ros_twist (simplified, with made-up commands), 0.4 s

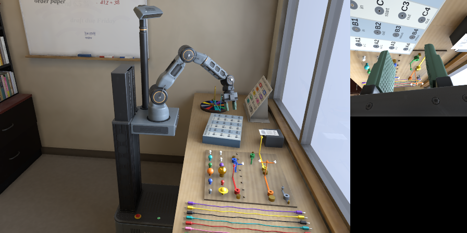R 538 78 192, 17 -32 -93, 94 35 5, 44. Base. Camera 348 -1697 896, -9 91 -40, 99 11 1

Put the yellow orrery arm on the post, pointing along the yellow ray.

twist: {linear: {x: 0.085, y: -0.270, z: -0.043}, angular: {x: -0.30, y: -0.10, z: 0.11}}
gripper: {position: 0.044}
cmd_vel: {linear: {x: 0.000, y: 0.000}, angular: {z: 0.000}}
